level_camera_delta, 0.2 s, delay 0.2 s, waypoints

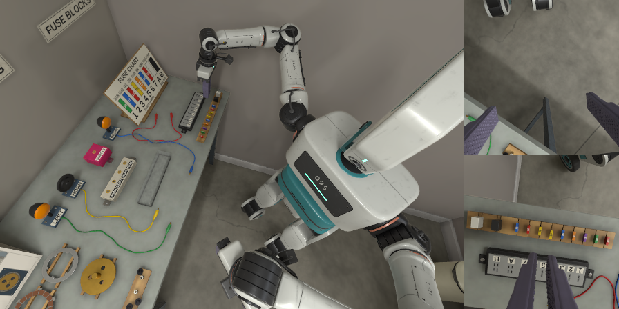R -24 721 730, 0 100 -1, -24 0 -97, 14. L 85 617 -4, 0 100 0, 51 0 -86, 128. Base. Camera 881, 11 86 49, 99 -13 0

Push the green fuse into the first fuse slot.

R498510488500499501500 B500500500
